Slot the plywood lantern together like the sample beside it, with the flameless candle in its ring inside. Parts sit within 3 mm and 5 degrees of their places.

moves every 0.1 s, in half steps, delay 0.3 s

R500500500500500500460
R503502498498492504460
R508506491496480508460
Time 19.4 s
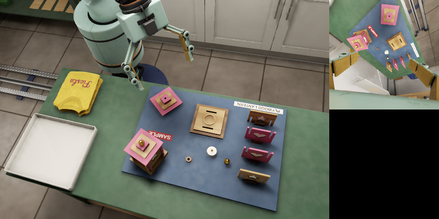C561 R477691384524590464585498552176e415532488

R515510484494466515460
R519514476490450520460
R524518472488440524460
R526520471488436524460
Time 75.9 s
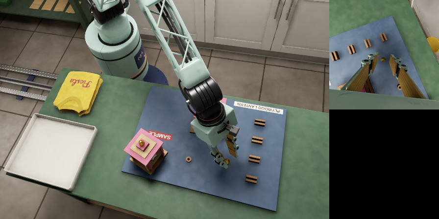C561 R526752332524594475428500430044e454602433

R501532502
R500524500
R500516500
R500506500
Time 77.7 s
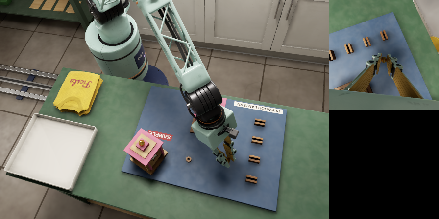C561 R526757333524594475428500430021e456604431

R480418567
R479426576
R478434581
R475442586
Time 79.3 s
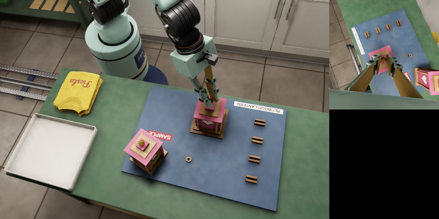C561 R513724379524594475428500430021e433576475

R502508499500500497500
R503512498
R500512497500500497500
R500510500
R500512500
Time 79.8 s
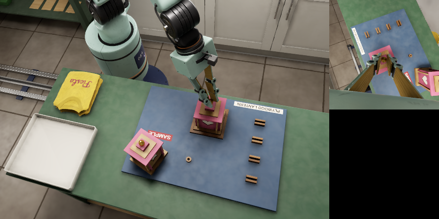C561 R513725379525594475428501430021e433576474

R500512500
R500512500
R500510500
hold
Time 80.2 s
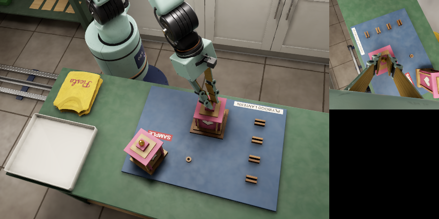C561 R513727378526593475428501430021e434576473

R500500500
hold
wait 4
R502500499500500500519
hold
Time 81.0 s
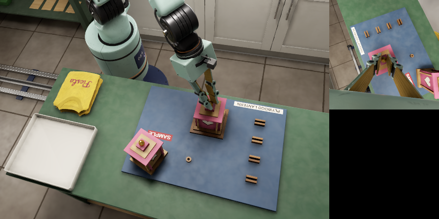C561 R513728379526593475428501430021e434576473

R500500500
hold
hold
hold
R500488500
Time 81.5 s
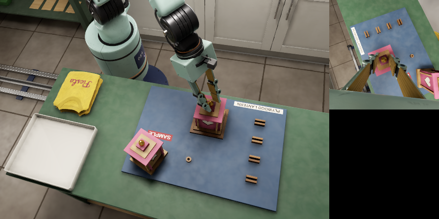C561 R513728378526593475428501430040e434577473

R500462500
R496434505
R491416512
R481416524500500500530
R464434545
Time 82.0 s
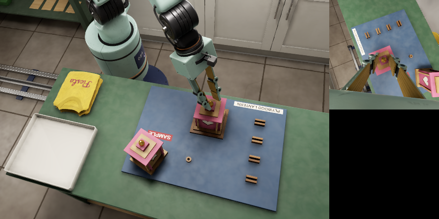C561 R513723379526593475428501430040e433576474

R453458558
R455480554
R469494538
R484502519504500502500
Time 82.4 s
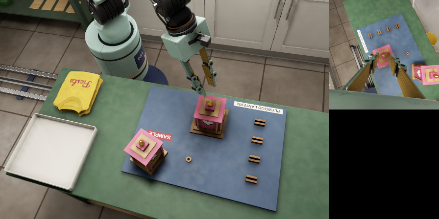C561 R508708385526593475428501430046e424571486

hold
hold
hold
hold
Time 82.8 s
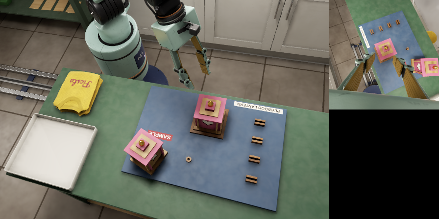C561 R502706392526593475428502430070e417568495

hold
hold
hold
hold
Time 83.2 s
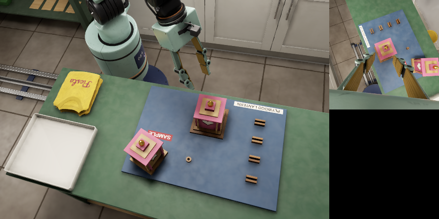C561 R502706392526594476428502430070e417569494

hold
hold
hold
hold
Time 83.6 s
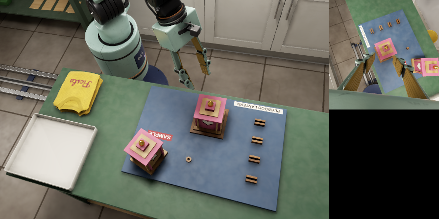C561 R502706392526594476428502430070e417569494

hold
hold
hold
hold
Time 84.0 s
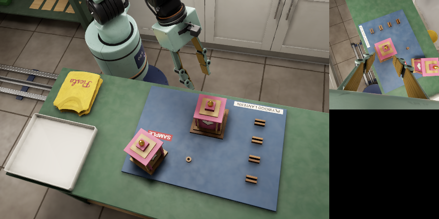C561 R502706392526594476428502430070e417569494

done
